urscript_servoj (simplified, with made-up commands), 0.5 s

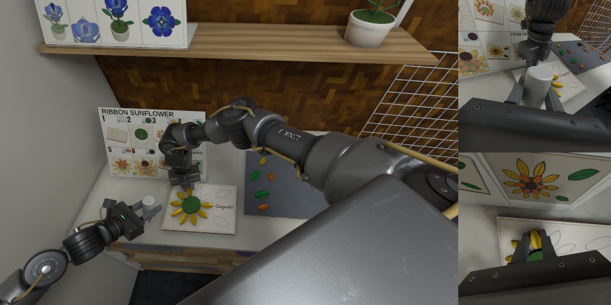R joints 70 2 -110 53 -61 -5 -21, 557 -94 29, 0 0 -100, -26 -97 0, 22. L joints 30 35 -63 99 -22 -6 40, 493 40 134, 35 -84 -42, -92 -38 0, 36. Torso joints 866. Base. Head -29 51. Camera 117 -37 776, 54 -31 -78, -49 -87 0
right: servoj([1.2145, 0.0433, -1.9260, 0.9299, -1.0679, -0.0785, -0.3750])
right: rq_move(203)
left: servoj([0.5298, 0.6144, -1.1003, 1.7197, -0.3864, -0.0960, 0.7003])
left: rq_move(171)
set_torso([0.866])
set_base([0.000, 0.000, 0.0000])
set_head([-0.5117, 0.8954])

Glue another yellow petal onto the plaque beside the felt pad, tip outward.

right: servoj([1.2149, 0.0439, -1.9254, 0.9319, -1.0684, -0.0796, -0.3742])
right: rq_move(168)
left: servoj([0.5292, 0.6152, -1.1003, 1.7218, -0.3859, -0.0970, 0.7002])
left: rq_move(192)
set_base([0.000, 0.000, -0.0004])
set_head([-0.5091, 0.8952])
